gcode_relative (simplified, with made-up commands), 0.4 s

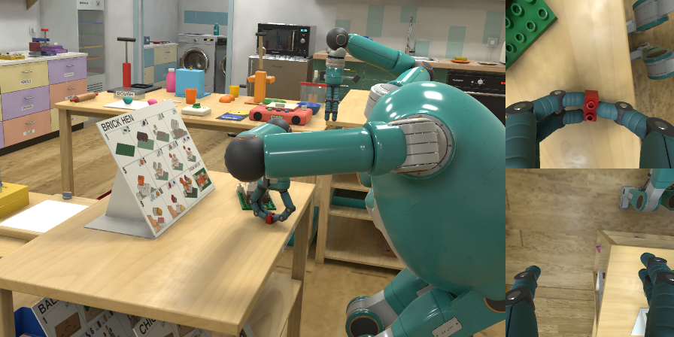R 248 -462 944, 0 1 -100, 0 100 1, 126, tips 0 -75 146, 12 74 147, -12 74 147. L 386 -6 728, 0 0 -100, -90 43 0, 11, tips 0 15 128, 12 -12 130, -12 -13 130. Base. Camera 286 1335 1251, 11 -95 -28, -99 -13 5

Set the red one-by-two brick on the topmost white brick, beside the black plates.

T2 G91 G1 X0.2 Y-0.9 Z9.5 A0.0 B0.0 C0.3 S0.0
